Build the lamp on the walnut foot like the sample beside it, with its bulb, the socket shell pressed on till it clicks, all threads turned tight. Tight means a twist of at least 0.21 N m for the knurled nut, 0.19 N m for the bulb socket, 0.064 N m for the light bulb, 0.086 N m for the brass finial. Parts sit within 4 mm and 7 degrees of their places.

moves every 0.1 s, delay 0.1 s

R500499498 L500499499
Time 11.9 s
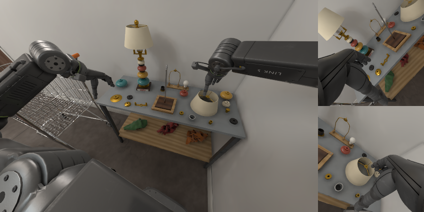C546 R556574353500600500545500589081t513490603i518589604m503590605r489590602l476588586e588519268 L439573347500600500455500411080t513510603i518411604m503410605r489410602l476412586e382562278 E527546

Rm500499500
Ri498500500m500484499r500491501l500498501
Ri496500500m500463488r500464495l502480506 L501499498
R501499499i496500500m501454468r502447472l505455497
Rm502466464r502458456l506449473
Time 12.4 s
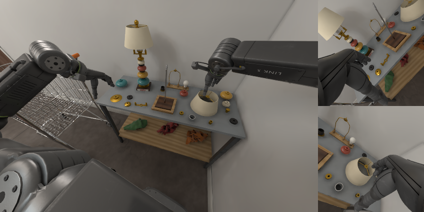C546 R556573353500600500545500589064t513490603i514589604m504544583r490541585l480552588e588519268 L439573347500600500455500411080t513510603i518411604m503410605r489410602l476412586e382562278 E527546

Rm501486474r502482464l503470461
Rl501491470
Rm500499495l500500489
Ri499499500m500500496r500501496l501500496
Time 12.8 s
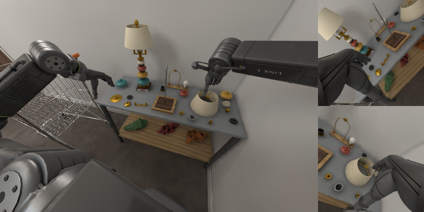C546 R556573353500600500545500589060t513489603i513588604m505537565r491533559l482532553e588519269 L439573347500600500455500411080t513510603i518411604m503410605r489410602l476412586e382562278 E527546

R494506501502499503500t500506501i499494501 L505505494498500496500
R484516506504496508500t500511501i500489501 L513513487494501489500e500513493
R472528510507493513500t500513501i500490500 L522519480490501481500
R462538513508491517500t500507501i500498500l500500499 L528521475487501475500
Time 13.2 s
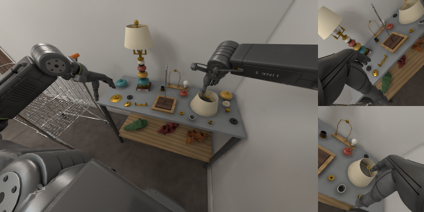C546 R552577355494600503543500590044t513500605i513575606m505537562r492534556l482532551e589522270 L443576344509599495454500411080t513510603i518411604m503410605r489410602l476412586e382564276 E527546

R455543512508489519500t501524499i501481499m500500498r500500498l500500498 L531518474486501472500e502526484
R450546509507488519500t500503499i500499499m500499500r500499500l500500499 L531513474485502470500
R448546505507486518500t500498499i500504498r500500501 L531507476485502469500
R446546501506485516500t499497500i499502499m500500501r500500501l500500501 L530501478485502469500
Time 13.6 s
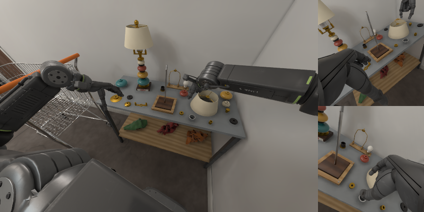C546 R537591359474596508531500595032t513509604i513571606m505536562r492533555l482533549e588533275 L453581336538590479453500412080t513510603i518411604m503410605r489410602l476412586e382572271 E527546

R445545496504485513500t500496500i500502500 L527497481486502471500e506525491
R444545492503484511500 L523494484488501475500e507524494
R445544488502485510500t500497500i500503500 L517494489492501482500e506519497
R445544485502485510500
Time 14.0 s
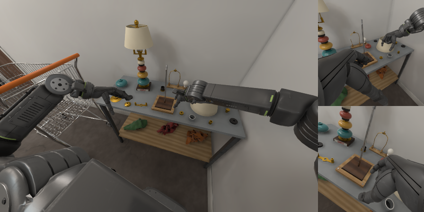C546 R517607357460591506513499599037t513505605i513573605m505537562r492534556l482533550e585545279 L462579331562571467451502413080t513510603i518411604m503410605r489410602l476412586e384579268 E527546

R446543481502487511500
R447542477501489512500
R448542473501491513500
R450541470500493513500
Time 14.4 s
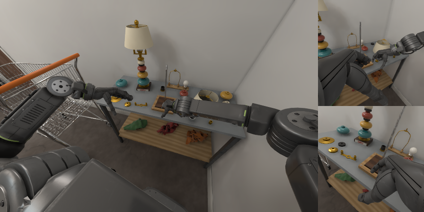C546 R500621350448585501501499600037t513505605i513574605m505537562r492534556l482533550e580558282 L463579330563570466451502413080t513510603i518411604m503410605r489410602l476412586e384580268 E527546

R452540467500495514500
R455539465500497515500
R461534468500499514500
R469526473500499512500
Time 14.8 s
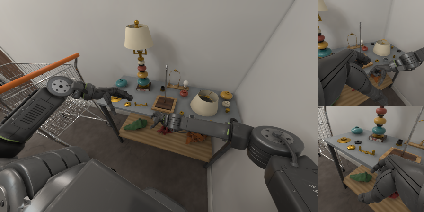C546 R487631341437578499498499600037t513505605i513574605m505537562r492534556l482533550e576577279 L463579330563570466451502413080t513510603i518411604m503410605r489410602l476412586e384580268 E527546

R479517481500500508500
hold
hold
hold
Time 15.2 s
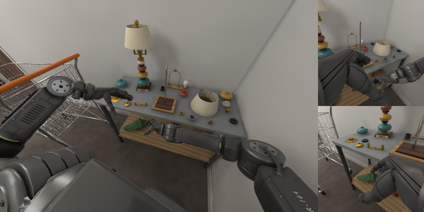C546 R481635337432573499498499600037t513505605i513574605m505537562r492534556l482533550e575585277 L463579330563570466451502413080t513510603i518411604m503410605r489410602l476412586e384580269 E527546

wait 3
L500499498
R501499498 L501499497
hold
L501499497
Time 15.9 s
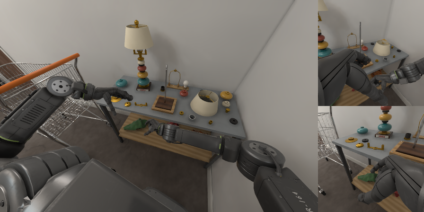C546 R481636337432573499498499600037t513505605i513574605m505537562r492534556l482533550e575585276 L463579330563570466451502413080t513510603i518411604m503410605r489410602l476412586e384580268 E527546

hold
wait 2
R500496499 L501496499
R500490499e499490501 L501490499e500491501
R500484499e499483501 L501484498e500485501
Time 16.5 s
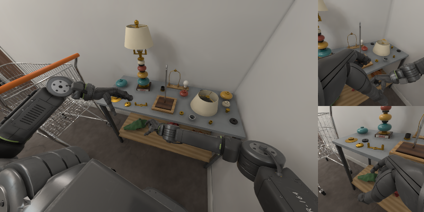C546 R481635337432573499498499600037t513505605i513574605m505537562r492534556l482533550e575585276 L463579330563570466451502413080t513510603i518411604m503410605r489410602l476412586e384580268 E527546

R500482499e499481501 L500482498e500482500
Re499486500 L500487498e500487499
hold
hold
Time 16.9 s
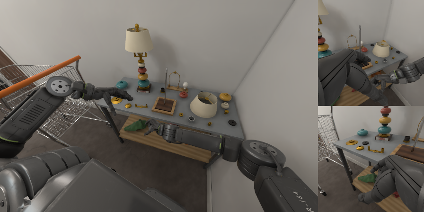C546 R481636337432573499498499600037t513505605i513574605m505537562r492534556l482533550e575585277 L463579330563570466451502413080t513510603i518411604m503410605r489410602l476412586e384580268 E527546

hold
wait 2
B501502501
B506507503
R500499499 B513515505
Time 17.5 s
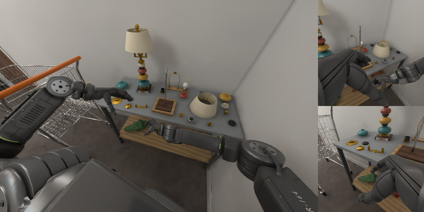C546 R481636337432573499498499600037t513505605i513574605m505537562r492534556l482533550e574585278 L463579330563570466451502413080t513510603i518411604m503410605r489410602l476412586e384580269 E527546

B520524509
B526532512
B532539515
B537545516
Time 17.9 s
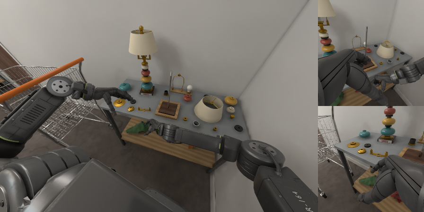C546 R481635337432573499498499600037t513505605i513574605m505537562r492534556l482533550e573585280 L463579330563570466451502413080t513510603i518411604m503410605r489410602l476412586e383580271 E527546

B540550518
B542553520
B544555521
B544555521
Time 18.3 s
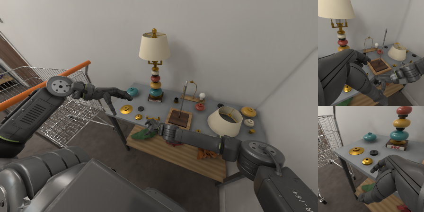C546 R481636337432573499498499600037t513505605i513574605m505537562r492534556l482533550e572585281 L463579330563570466451502413080t513510603i518411604m503410605r489410602l476412586e382580271 E527546

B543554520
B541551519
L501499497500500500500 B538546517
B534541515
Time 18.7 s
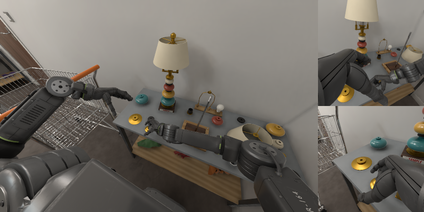C546 R481636336432573499498499600037t513505605i513574605m505537562r492534556l482533550e574585279 L463579330563570466451502413080t513510603i518411604m503410605r489410602l476412586e383580270 E527546

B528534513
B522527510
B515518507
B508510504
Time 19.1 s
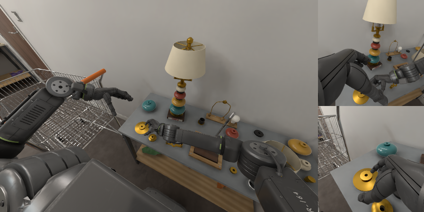C546 R482636336432573499498499600037t513505605i513574605m505537562r492534556l482533550e576585275 L463579329563569466451502413080t513510603i518411604m503410605r489410602l476412586e385580267 E527546

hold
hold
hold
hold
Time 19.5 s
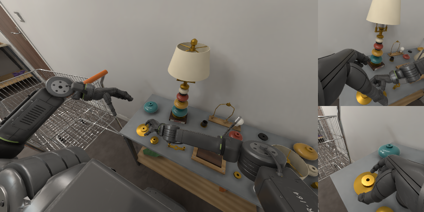C546 R481635336432573499498499600037t513505605i513574605m505537562r492534556l482533550e575585277 L463579329563570466451502413080t513510603i518411604m503410605r489410602l476412586e384580268 E527546

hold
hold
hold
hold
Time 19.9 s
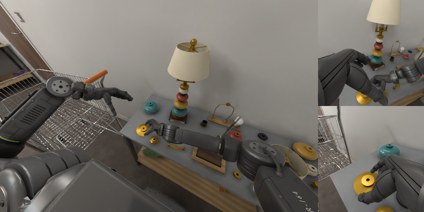C546 R481636337432573499498499600037t513505605i513574605m505537562r492534556l482533550e575585276 L463579330563570466451502413080t513510603i518411604m503410605r489410602l476412586e385580268 E527546

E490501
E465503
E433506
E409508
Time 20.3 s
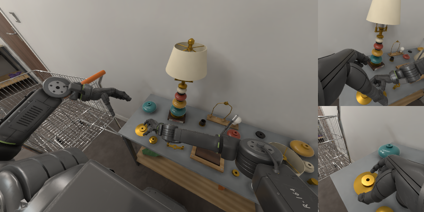C546 R470635334432573492487499599037t513505605i513574605m505537562r492534556l482533550e569585284 L453579325567570473461502408080t513510603i518411604m503410605r489410602l476412586e381580256 E521546

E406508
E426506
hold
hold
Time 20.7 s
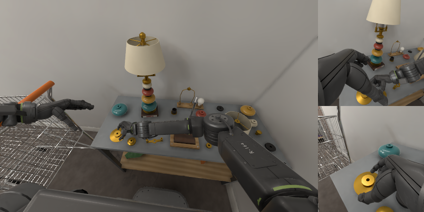C548 R440635320438573471457499590037t513505605i513574605m505537562r492534556l482533550e550584304 L426578306572570495491502400080t513510603i518411604m503410605r489410602l476412586e379580218 E502548

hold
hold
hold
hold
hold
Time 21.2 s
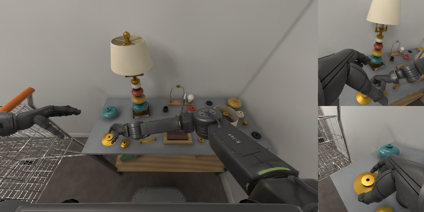C548 R436635317440573468453499588037t513505605i513574605m505537562r492534556l482533550e546584306 L423578303572570498496502400080t513510603i518411604m503410605r489410602l476412586e380580213 E500548

R490506506e487507495
R481514513e477515489
R476522516500501500500e469519485
R479526514e471521483
R486527509e477521483
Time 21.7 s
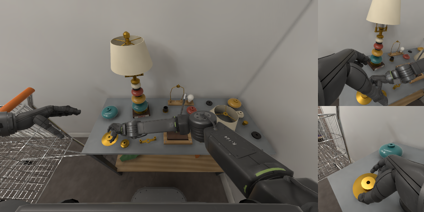C548 R431639321440573468453500588037t513505605i513574605m505537562r492534556l482533550e539589302 L423578303572570498496502400080t513510603i518411604m503410605r489410602l476412586e380580213 E500548

R493525505e485521483
R498518502e491516487
Re496509492
hold
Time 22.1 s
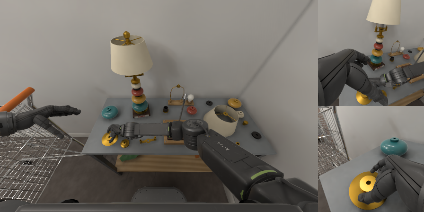C548 R428647323440573469453500588037t513505605i513574605m505537562r492534556l482533550e535594298 L423578303572570498495502400080t513510603i518411604m503410605r489410602l476412586e380580213 E500548

Rt500503500i500497500
Rt500505500i500495500
Ri500495500
Rt500504500i500495500
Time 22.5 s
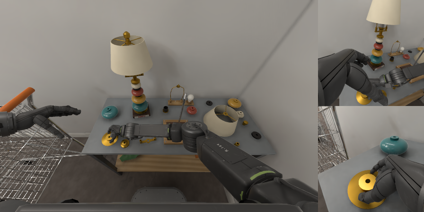C548 R428647323439573469454499589032t513508605i513570605m505537562r492534556l482533550e535594298 L423578303572570498496502400080t513510603i518411604m503410605r489410602l476412586e380580213 E500548

Rt500504500i500495500
Rt500504500i500495500
Rt500504500i500495500
Rt500504500i500499500
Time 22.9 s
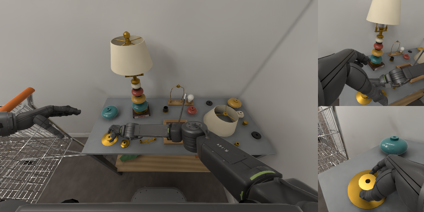C548 R428647323439573469454499589025t513513605i513565605m505537562r492534556l482533550e535594298 L423578303572570498496502400080t513510603i518411604m503410605r489410602l476412586e380580213 E500548

Rt499500500i500499500
Rt500510498i501489498m500500499r500500499l500500499
Rt501520496i502479495m500500497r500500497l501500498
Rt502527493i503473492
R501498499m500500497r500500497l501500498
R501490499t502528492i504473491m501500497l501500498
R501482499r500500498e505500501
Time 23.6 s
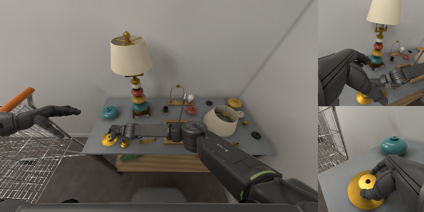C548 R428647323439573469454499589022t513515605i512562605m505537558r492534552l483533547e535594298 L423578303572570498496502400080t513510603i518411604m503410605r489410602l476412586e380580213 E500548

R501476499m500500497r500500498l500500498
R501477499t501520495i503480495r500500498l500500498
R501483499t502522494i504478494m500500498r500500498
Rt502525493i504475493m500500498r500500498l500501498
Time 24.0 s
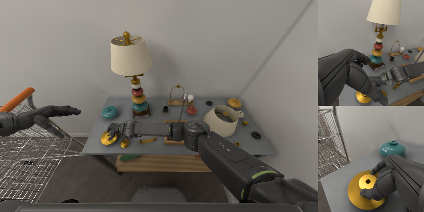C548 R428640323440573469454499589022t513515604i512562605m505537555r492533550l482533545e537594299 L423578303572570498496502400080t513510603i518411604m503410605r489410602l476412586e380580213 E500548

Rt502528492i504473491m500501498r500501498
hold
Rl500501499
Rr500501499
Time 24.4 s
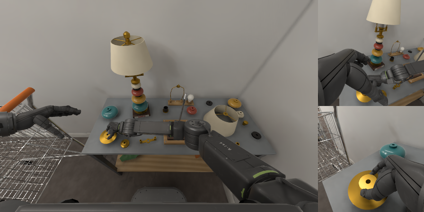C548 R428640323439573469454499589023t512515604i512562605m505538553r492535548l482534543e538593299 L423578303572570498496502400080t513510603i518411604m503410605r489410602l476412586e380580213 E500548

R501498499 L501499499
R501496499 L501496499
R501491499e500493500 L501491499e500492501
R501484499r499501499l500501500e499486499 L501484499e500485500
R501477499e499478499 L501477499e500477500
R501471499e500473500 L501471499e500473501
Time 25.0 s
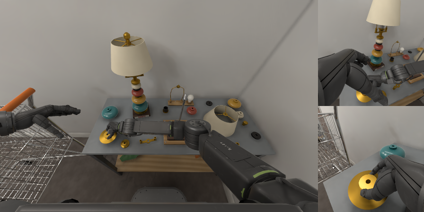C548 R428639323439573469454499589023t512515604i512562605m505538553r492535547l482535543e538592299 L423578303572570498496502400080t513510603i518411604m503410605r489410602l476412586e380579213 E500548

R501466499e500470502 L501467499e499471502
R501466499e500470502 L501467499e499471502
R501468499e500471501 L501469499e499472501
R501470499e500472500 L501470498e500472501
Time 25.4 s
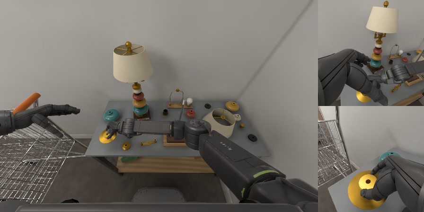C548 R428638323439573469454499589023t512515604i512562605m505538553r491536547l482535543e538592300 L423577303572570498496502400080t513510603i518411604m503410605r489410602l476412586e380578214 E500548

R501472499e499472500 L502472498e500473500
R501471499e499472500 L502471498e500473500
R501472499e499472500 L502473499e500473500
R501472499e499472500 L501473499e500473500
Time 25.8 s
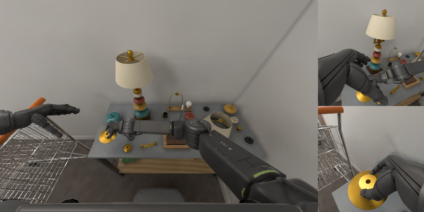C548 R428638323439573469454499589023t512515604i512562605m505538553r491536547l482535543e538592300 L423576303572570498496502400080t513510603i518411604m503410605r489410602l476412586e380578213 E500548

R501472499e499472500 L501472499e500472500
R501472498e499472500 L501473499e500472500
R501471498e499472500 L501472499e500472500
R501471498e499472500 L501472499e500472500
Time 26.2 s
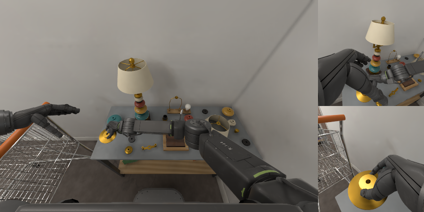C548 R428638323439573469454499589023t512515604i512562605m505538553r491536547l482535543e538592300 L423577303572570498496502400080t513510603i518411604m503410605r489410602l476412586e380578213 E500548

R502472499e499472500 L501471499e500472500
R502471499e499471500 L501471499e500472500
R502470499e499471500 L501470499e500471501
R501470499e499471500 L501471498e500471500
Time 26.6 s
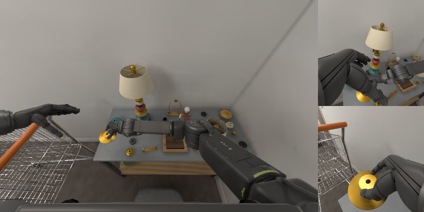C548 R428638323439573469454499589023t512515604i512562605m505538553r491536547l482535543e538593300 L423577303572570498496502400080t513510603i518411604m503410605r489410602l476412586e380579213 E500548

R501471499e498472500 L502472498e500472500
R501474499e498473499 L502474498e501473499
R501478499e497474498 L502478499e501474498
R501485499e497481498 L501485499e501481499
